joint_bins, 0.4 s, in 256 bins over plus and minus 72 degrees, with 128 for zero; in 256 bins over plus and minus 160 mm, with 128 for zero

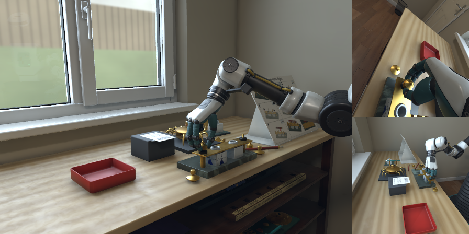R joints 34 20 86 46 -91 -43, 565 -286 87, 0 -1 -100, 67 74 -1, 18, tips 16 30 124, 24 64 125, 7 63 124, -10 41 57, -21 41 51. Torso joints 318. Base. Camera 384 495 317, 32 -93 -18, -95 -32 -2

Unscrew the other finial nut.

136 128 117 134 118 107 69 129 116 130 130 137 130 128 136 130 129 127 129 128 128 129 128 128 128 128
